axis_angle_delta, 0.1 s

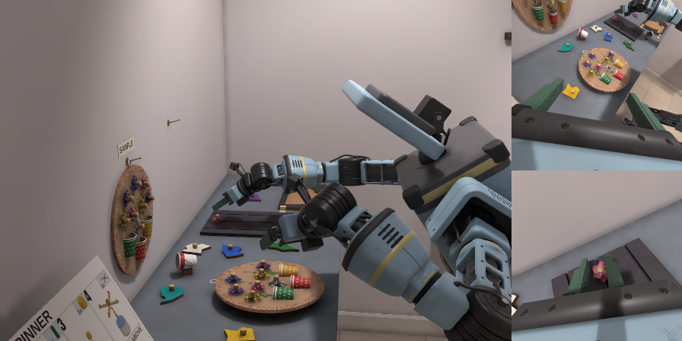R 800 -433 850, 78 -20 -60, -25 -97 0, 27. L 465 341 1049, 40 -71 -58, -86 -50 1, 110. Base. Camera 352 1472 1506, 16 -95 -26, -99 -16 -1

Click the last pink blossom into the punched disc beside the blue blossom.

right position: 0.1 -0.1 -1.5; rotation: -0.54 -0.79 0.29 0.2
left position: 0.0 0.0 0.0
base: 0.0 0.0 0.0
